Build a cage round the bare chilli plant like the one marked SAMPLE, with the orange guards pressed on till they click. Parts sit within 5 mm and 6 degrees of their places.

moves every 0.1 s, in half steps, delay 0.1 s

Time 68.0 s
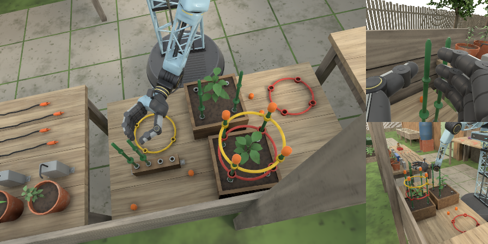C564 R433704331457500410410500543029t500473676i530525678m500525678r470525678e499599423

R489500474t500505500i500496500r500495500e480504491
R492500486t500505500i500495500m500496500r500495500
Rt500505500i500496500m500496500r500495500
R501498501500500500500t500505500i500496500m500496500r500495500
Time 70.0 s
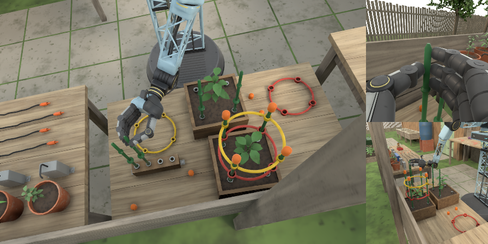C564 R431693326457500410410500543006t500485676i530514678m500514678r470514679e497589423

R503420506e511428514
R508434511e513438516
R519456529e518452516
R531474548
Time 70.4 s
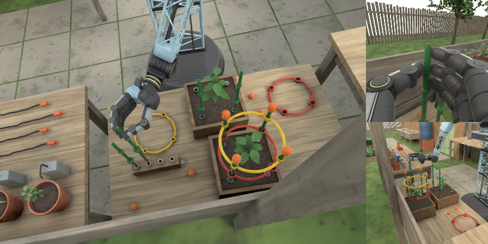C564 R431677327458500409409500542006t500485676i530514678m500514678r470514679e499574425

R544484568
R556488583
R560490590e546474527
R560490593t500520491i500488495r500486494e544476527
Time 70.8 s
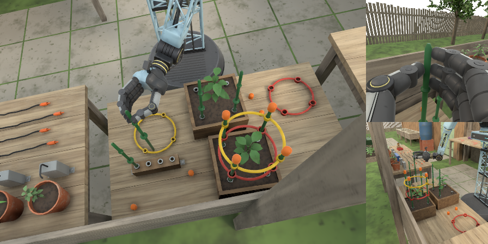C564 R440673340458501409409500542006t500485676i530514678m500514678r470514679e507567430

R560490593e551478532
R561490591e552480533
R561490594e549484533
R560490593e548484535
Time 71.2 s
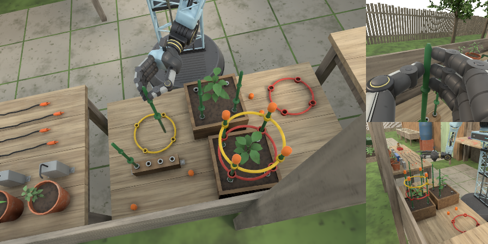C564 R452671360458501409409500542006t500485676i530514678m500514678r470513678e516561437

R560490593e549486536
R563492593e549488536
R563490593e549490539
R560490593e548492540
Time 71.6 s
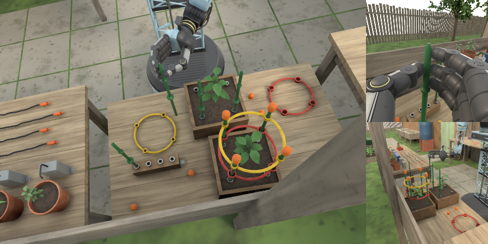C564 R465669379458501409409500542006t500485676i530514678m500514678r470513678e526557444

R560490593e549492542
R560490593e548494543
R558492588e546496542
R553494580e541500539
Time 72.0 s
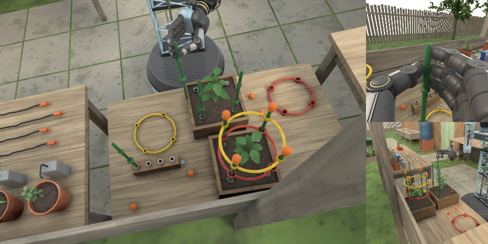C564 R477666399458501409409500542006t500485676i530514678m500514678r470513678e536555453

R540502561
R529514544
R515524524
R507528510
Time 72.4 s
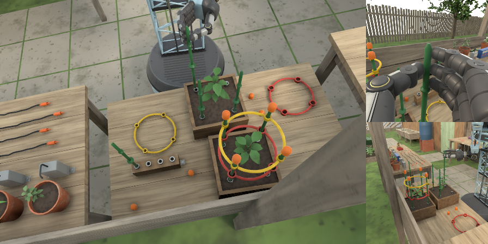C564 R486667412458501409409500542006t500485676i530514678m500514678r470513678e543556459

R503518503
hold
R500500500
hold
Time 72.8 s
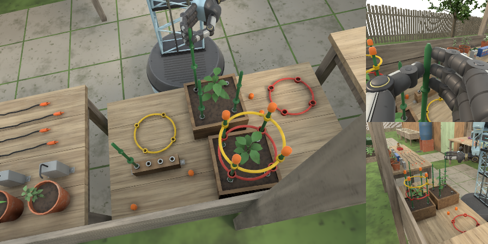C564 R487670414457500410410500543006t500485676i530514678m500514678r470513678e545560459

hold
R497504500
R496508501
R496512501
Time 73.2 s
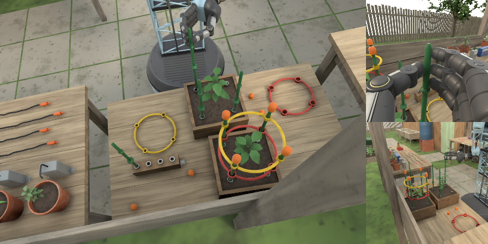C564 R487671414457500410410500543006t500485676i530514678m500514678r470513678e545560459

R496512501
R496510501t500519492m500490496r500486494
R496510501
R497512500
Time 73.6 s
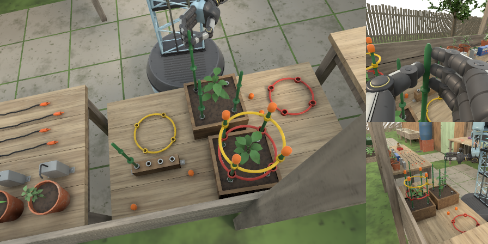C564 R486673414457500410410500543006t500484676i530514678m500514678r470513678e546563458

R499512501
R500510500
R500508500e497510494
Re494506494
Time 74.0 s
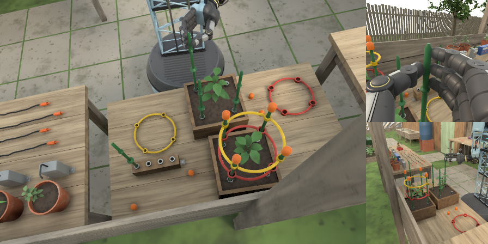C564 R486676414457500410410500543006t500484676i530514678m500514678r470513678e546566458

hold
hold
hold
R500514500
R500530500
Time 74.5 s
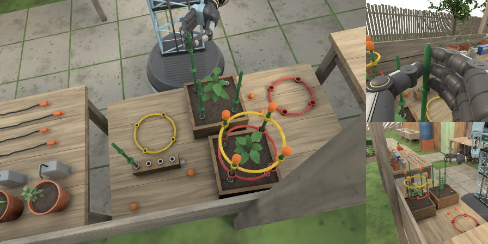C564 R486676414457500410410500543006t500484676i530514678m500514678r470513678e546567457

R500544500
R501550501
R500556503e504560490
R499554501e502558490
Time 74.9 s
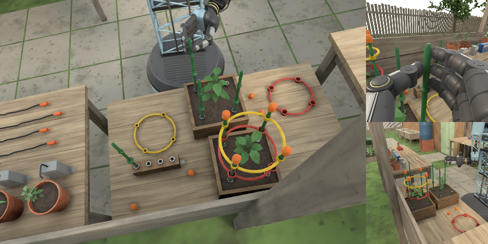C564 R486684414457500410410500543006t500484676i530514678m500514678r470513678e547575456

R499542499e501542493
R500528500e503526497
R500514503e501512499
Re499504499
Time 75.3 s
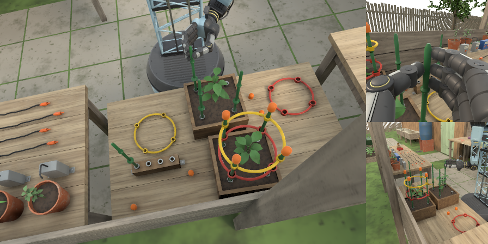C564 R486693414457500410410500543006t500484676i530514678m500514678r470513678e548585455

hold
hold
hold
R500500500
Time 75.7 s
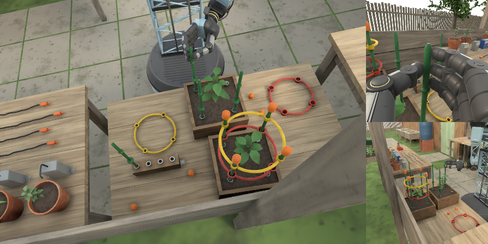C564 R486694414457500410410500543006t500484676i530514678m500514678r470513678e548586455

Rt500510496i500494498m500495498r500493497
R500502500t500501500i500499500m500499500r500499500
Rt500499500i500501500m500501500r500501500
hold
Rt500500499i500501500m500501500r500501500
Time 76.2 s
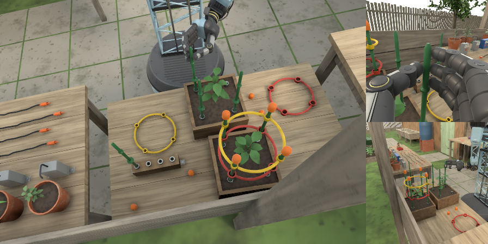C564 R486694414457500410410500543010t500482677i530515678m500515678r470514679e548586455

Rt500499500i500501500m500501500r500501500
Rt500495500i500505500m500505500r500505500
Rt500491500i500509500m500508500r500509500
Rt500491499i500509500m500508500r500509499
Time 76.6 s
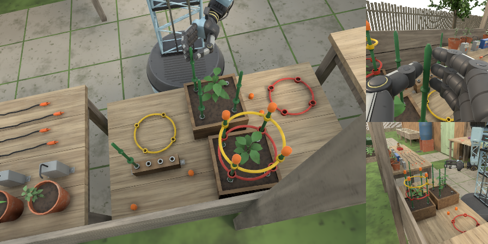C564 R486694414457500410410500543015t500479676i530518678m500518678r470517679e548586455

Rt500495499i500505500
hold
Rr500501500
hold
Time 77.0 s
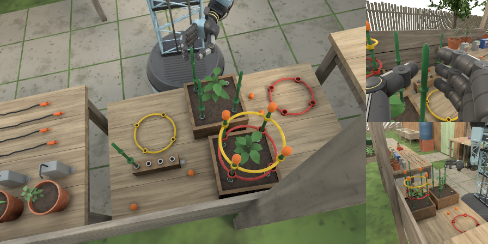C564 R486694414457500410410500543028t500473676i530525678m500524678r470525678e548586455

hold
R507500516
R515498533
R522494548
R519488551
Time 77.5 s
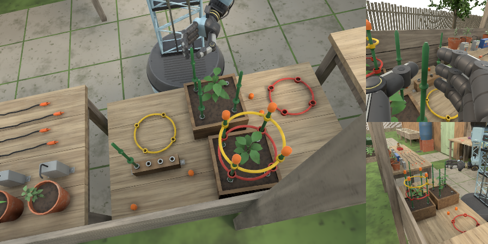C564 R488694417457500410410500543028t500473676i530525678m500525678r470525678e549586456

R509474538e511478514
R496454521500498500500e500458506
R476430504501498499500e484436498
R460416494503498500500e475418494
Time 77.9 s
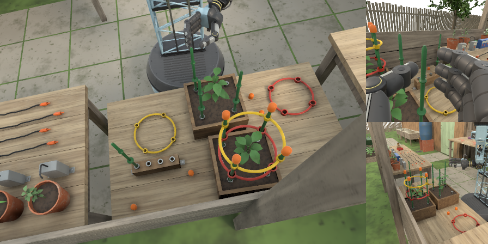C564 R490689425458501409409500542028t500473676i530525678m500525678r470525678e552582460

R446416480503498500500e465416487
R437430467501496499500e459434481
R428456450501496499500e451460467
R423482435501498499500
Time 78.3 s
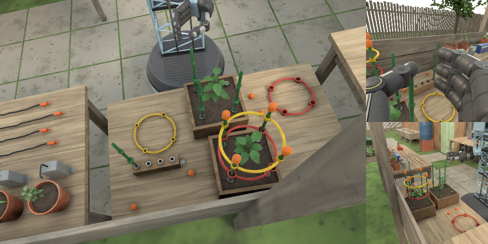C564 R480673421460503408408500540028t500473676i530525678m500525678r470525678e545565457

R422506426
R425524423503498500500
R429536421e448538447
R429540421
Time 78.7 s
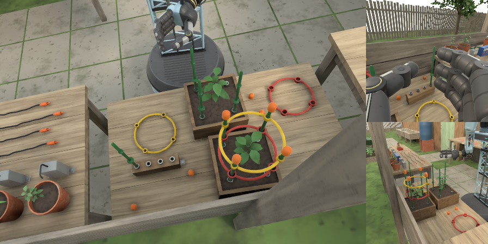C564 R464672407461504408408500539028t500473676i530525678m500525678r470525678e535566448

R430542420
R434542419501498499500
R436544417e444542457
R436544414501496499500
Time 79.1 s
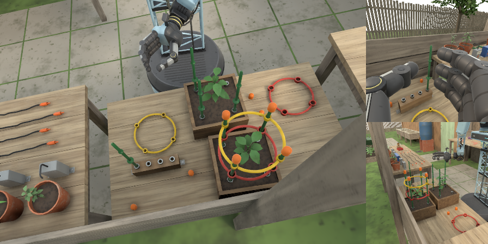C564 R450680390462504408407500538028t500473676i530525678m500525678r470525678e525574438

R437546413500494500500
R443546413500494500500
R447546412500494500500e447548468
R449546410500494500500e442548470
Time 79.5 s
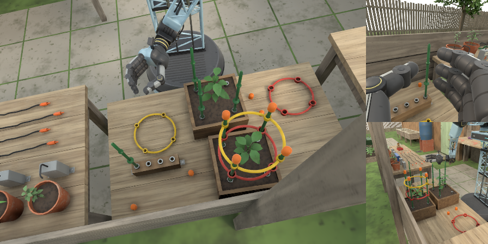C564 R437689372465504406406500535028t500473676i530525678m500525678r470525678e514585430

R449548407499492501500e447560474
R454546408497492500500e451562478
R460542416497492500500
R468534427497492500500
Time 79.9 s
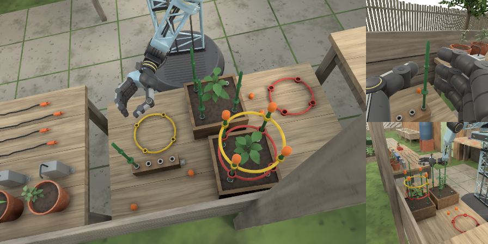C564 R427699352469502405405500531028t500473676i530525678m500525678r470525678e503597425

R478530449499494501500e465540490
R488520464
R496510482500498500500
hold
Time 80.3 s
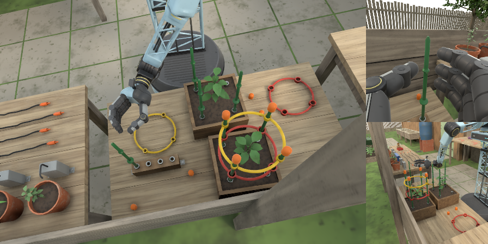C564 R421704340473500404404500527028t500473676i530525678m500525678r470525678e496605422

hold
hold
R496500487
R490500470
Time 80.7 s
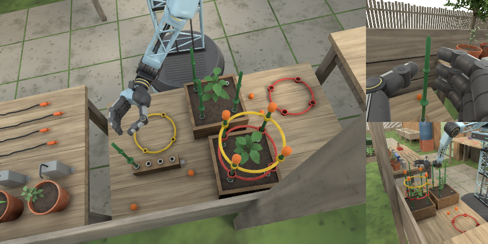C564 R421704340474500404404500526028t500473676i530525678m500525678r470525678e495605422

R485500456
R485500450
R485498450501500499500e473500493
R486498455t500501500i500498500m500498500r500499500
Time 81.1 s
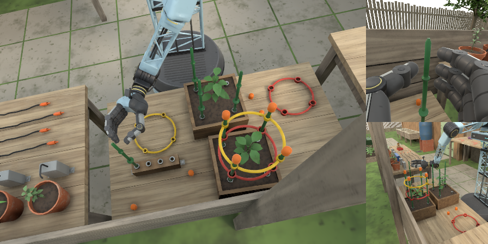C564 R419704330474500403403500526028t500473676i530525678m500525678r470525678e493607421

R488498464t500504500i500495500m500494500r500495500
R493500473i500495500
R497498486t500504500i500495500m500494500r500495500
R499500496t500504500i500495500m500494500r500495500
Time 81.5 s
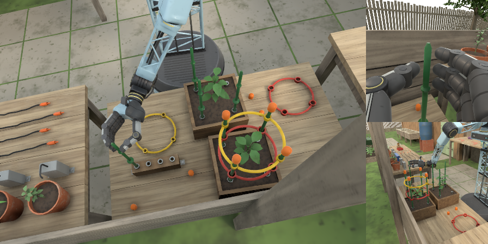C564 R417704323474500404404500526020t500476675i530521678m500520678r470521678e489607420

Rt500504500i500495500m500494500r500495500
Rt500504500i500495500m500494500r500495500
Rt500504501i500495500m500494500r500495500
Rt500501500i500495500m500497499r500495500
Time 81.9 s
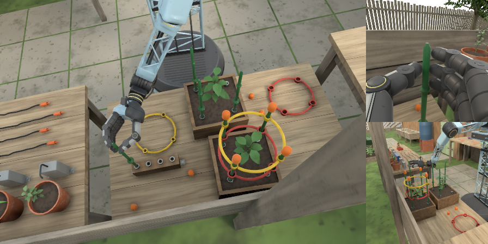C564 R416704323474500404404500526010t500480676i530515678m500513679r470515678e489607420

Rt500499500i500495500m500499499r500495500
Rt500502499i500499500m500497499r500499500
Rt500511496i500497498m500494498r500498498
Rt500518493i500494497m500491497r500494497
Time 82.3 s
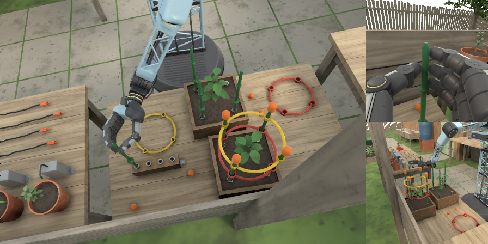C564 R416704323474500404404500526009t500479676i530512679m500512678r470512678e489607420

Rt500523490i500490495m500488495r500490495
Rt500521491r500490496
R500496500
R500482500
R500462500
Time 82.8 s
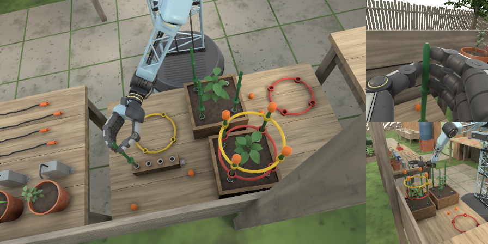C564 R416704323474500404404500526006t500482676i530512678m500511678r470512677e489607420

R500438500
R500422500
R500410497e513420504
R500412500e508420506
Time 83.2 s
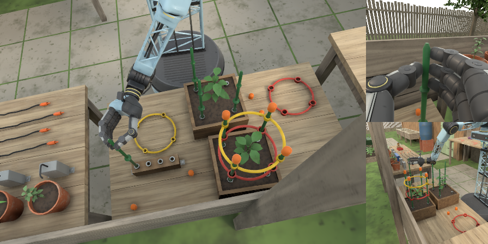C564 R416693323474501403403500526006t500482675i530512678m500511678r470512677e492598421

R504420504e511428509
R513434510499498501500e515444510
R531454523499496501500
R549472539500492500500
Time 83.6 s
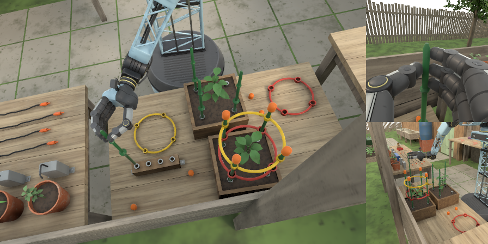C564 R418677324474500403403500526006t500482676i530511678m500511678r470512677e494582422

R569482553500490500500
R581482560499490499500
R590484563499490499500e555470528
R593484560500488500500e553470529
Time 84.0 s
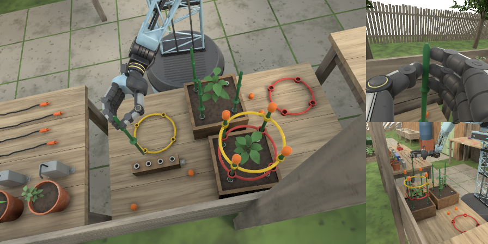C564 R431672334480501402402500520006t500482675i530511678m500511678r470512678e504576427

R594484556499490501500e556472532
R597484553499490501500e560474536
R603484551497492500500e560472539
R603484548499494499500e557470542
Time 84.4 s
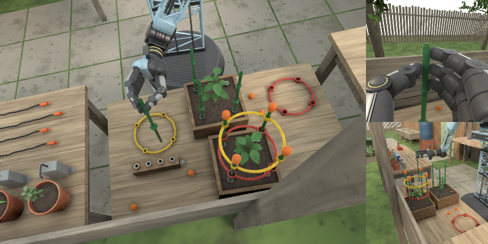C564 R450668347487501401401500513006t500482675i530511678m500511678r470512678e515569434

R603482542499494499500e557468545
R604484538e559470549
R606484534499496501500e559468552
R607484532e550468552
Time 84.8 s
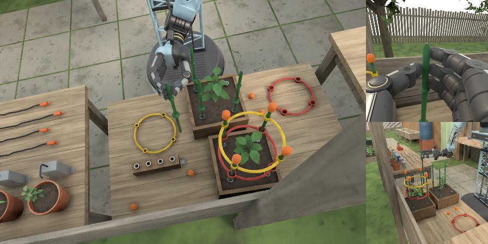C564 R472665356491501400400500509006t500482675i530511678m500511678r470512678e527562443

R607482530
R609484525
R610484521
R612484520e538468553
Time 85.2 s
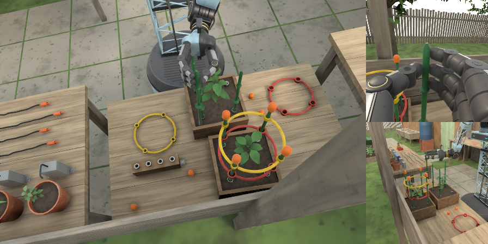C564 R494661362492500400400500508006t500482675i530511678m500511678r470512678e538555455

R610484518
R609484520500502500500
R609484525
R607484532e531478551
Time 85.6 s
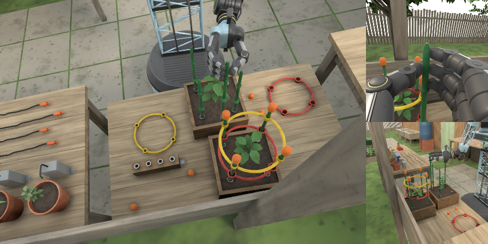C564 R517658367492500400400500508006t500482675i530511678m500511678r470512678e546550466

R597490545e528482548
R584494558e529486550
R563500573e529492550
R536504585e526496544
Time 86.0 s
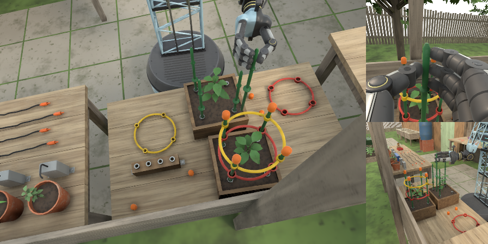C564 R537656376491501400400500509006t500482675i530511678m500511678r470512678e552546477

R500514595e524504536
R476518599
R456522598
R444522594
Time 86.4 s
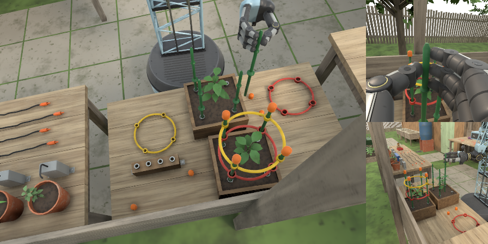C564 R540659395491501400400500509006t500482675i530511678m500511678r470512678e557545485

R438524588
R438524580e521538504
R451526564
R463530545
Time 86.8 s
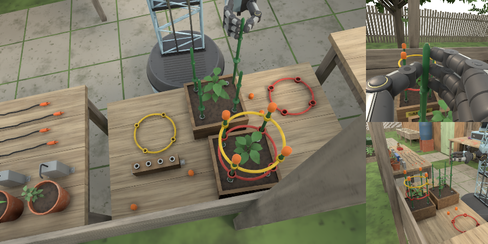C564 R528663414492501400400500508006t500482675i530511678m500511678r470512678e562551489

R477534525
R489532511
R497520503
hold
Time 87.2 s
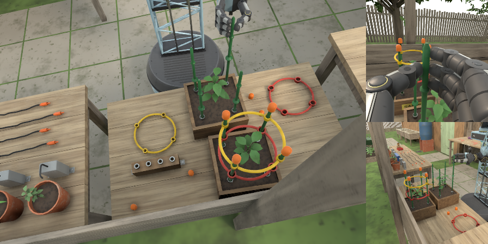C564 R523670421491500400400500509006t500482675i530511678m500511678r470512678e566560489

hold
hold
R499502499
R499506501
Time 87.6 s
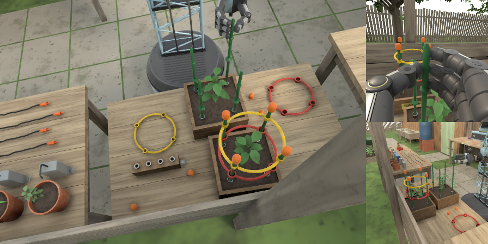C564 R523671421491500400400500509006t500482675i530511678m500511678r470512678e566561488

R499510501
R499512501
R497512500501500499500
R497512500
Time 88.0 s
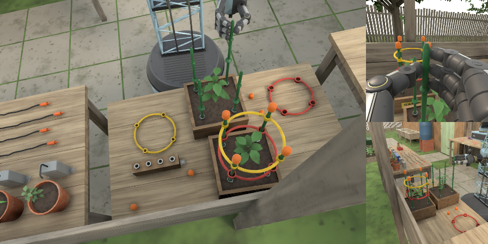C564 R523673421491500400400500509006t500482675i530511678m500511678r470512678e567563488

R499510501
R500510500
R500510500
R499510499
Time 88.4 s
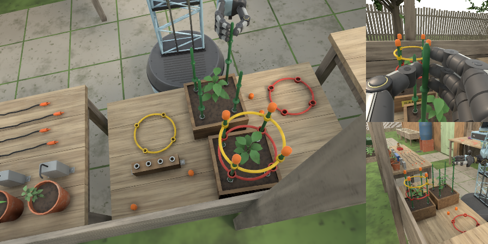C564 R523675421491501400400500509006t500482675i530511678m500511678r470512678e567566488

hold
hold
hold
R499512501
R500528503
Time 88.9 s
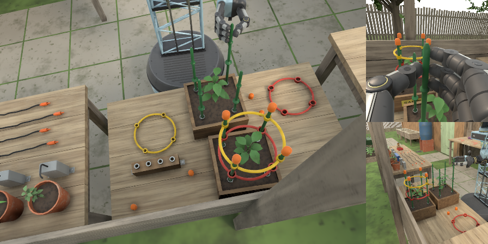C564 R523676421491501400400501509006t500482675i530511678m500511678r470512678e567567487

R501546501e506550489
R500552500
R497556500r500489495
R499554501500500500500
